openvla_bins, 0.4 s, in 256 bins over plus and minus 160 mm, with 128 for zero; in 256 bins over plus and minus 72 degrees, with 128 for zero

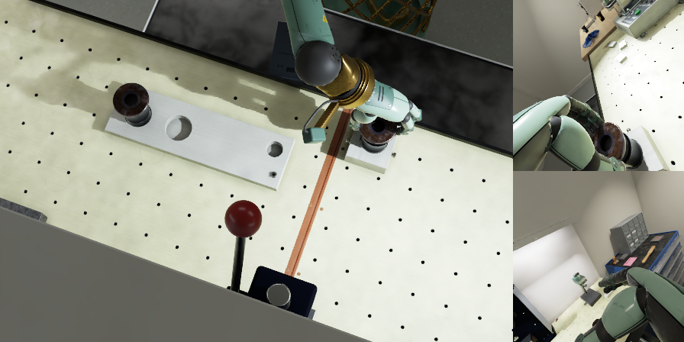R -46 -474 912, 18 98 8, -98 18 8, 81, tips 13 -10 103, 18 89 104, 3 90 105. L 177 -64 1139, 4 28 96, -100 -7 6, 48, tips 13 -5 105, 18 -65 105, 3 -65 105. Camera 1182, -3 -28 -96

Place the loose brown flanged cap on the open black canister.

128 128 128 128 128 128 255 128 128 128 128 128 128 128 128 128 128 129 135 128 127 128 104 128 128 128 128 128 128 128 128 128
